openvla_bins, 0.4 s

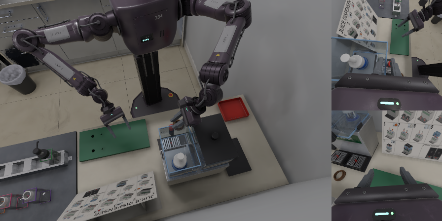R -227 108 945, 43 86 28, -83 50 -24, 74. L 37 53 772, -58 50 64, -23 -85 46, 21. Base. Camera 1068, -2 -47 -88

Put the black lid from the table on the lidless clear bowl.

128 128 128 128 128 128 172 148 91 135 125 118 114 48 128 128 128
